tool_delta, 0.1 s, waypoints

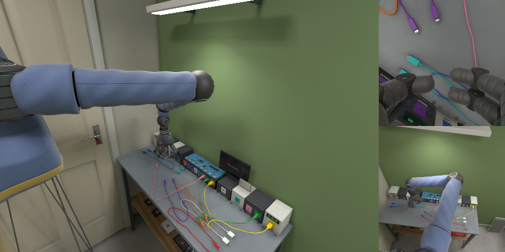R -142 701 1045, 3 100 -2, -97 4 24, 18, tips 0 -21 159, 15 20 160, -15 20 160. Base. Camera 814, 1 41 91, 100 -1 0

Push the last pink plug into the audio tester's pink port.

R466582485496498477499t500500499i500500500m500500500 B500500500
